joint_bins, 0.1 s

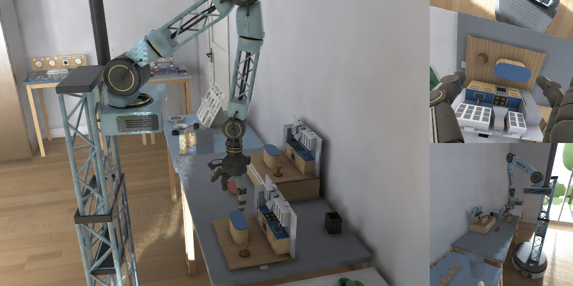R joints 12 51 -2 139 2 -7 -124, 412 -97 235, -6 -2 -100, -32 95 0, 130, tips 0 -78 176, 30 124 157, 0 76 178, -30 125 157. Torso joints 895. Base. Camera 301 -1463 1046, 3 92 -40, 100 -5 -3

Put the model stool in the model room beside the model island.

124 127 126 126 133 137 134 218 128 128 128 128 128 128 128 128 128 128 128 128 128 128 128 128
